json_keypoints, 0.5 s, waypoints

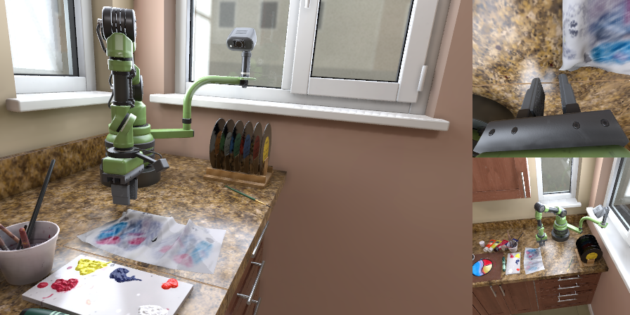R 220 -51 35, 0 0 -100, 80 -60 0, 26. Camera 934 -152 332, -84 47 -26, 47 88 6
{"arm": {"points": [219.5, -50.8, 154.8, 201.1, -37.2, 34.7, 238.2, -64.8, 34.8]}}

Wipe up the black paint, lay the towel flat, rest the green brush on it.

{"arm": {"points": [290.4, -48.8, 163.9, 271.3, -48.3, 43.9, 309.5, -49.6, 43.9]}}
